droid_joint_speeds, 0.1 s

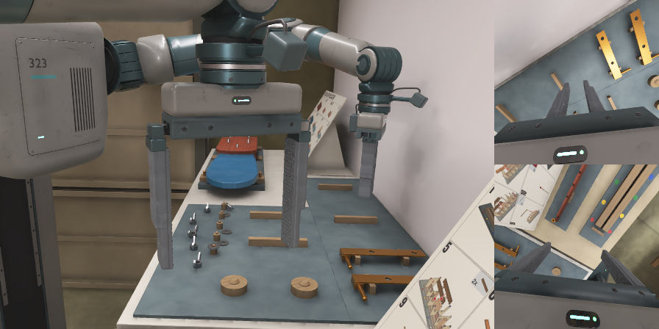R joints 100 44 -90 105 -82 94 -73, 591 -238 177, 0 0 -100, -72 -70 0, 128. L joints 104 38 -112 86 103 -78 44, 681 265 105, -1 -1 -100, 0 -100 1, 35. Torso joints 642. Base. Camera 751 -597 360, -36 90 -24, 93 38 2

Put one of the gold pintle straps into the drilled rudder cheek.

[0.00, 0.00, 0.00, 0.01, -0.01, -0.01, 0.01, 0.00, -0.14, -0.47, -0.08, -0.40, 0.05, 0.16, 0.66, 0.73, 0.005, 0.000, 0.000, 0.00]
